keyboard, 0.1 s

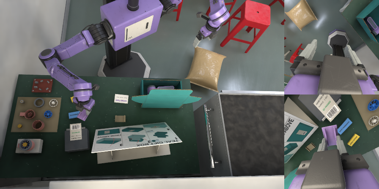R -191 1057 288, -9 98 -18, -90 0 44, 33. L 442 933 683, 0 100 0, -84 0 -54, 94. Base. Camera 1214, 10 93 34, 99 -11 0

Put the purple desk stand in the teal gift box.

R> d19 w15 q2 x10
